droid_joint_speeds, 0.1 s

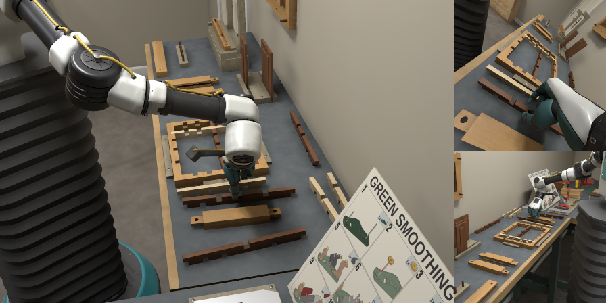R joints -10 67 61 112 -71 -98, 264 -587 36, 0 0 -100, 54 84 0, 10, tips 15 29 124, 15 65 125, 7 43 74, -10 40 66, -21 39 60. Torso joints 443. Base. Camera -342 -1369 797, 50 67 -55, 77 -63 -5

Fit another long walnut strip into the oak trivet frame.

[0.11, -0.11, -0.12, -0.12, -0.06, -0.05, 0.90, 0.000, 0.000, 0.000, 0.000, 0.000, 0.000, 0.000, 0.000, 0.000, 0.000, 0.000, 0.000, 0.000, 0.000, 0.000, 0.000, 0.000, 0.000, 0.00]
